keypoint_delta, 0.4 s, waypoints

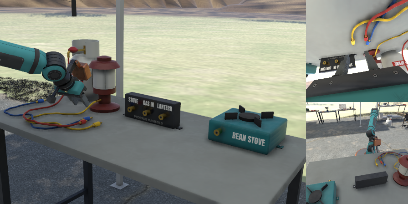R -277 400 1384, 29 75 59, -90 0 44, 45. Base. Camera 521, 1 27 96, 100 -3 0

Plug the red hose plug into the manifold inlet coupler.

R466549541507488511507488512 B500500500
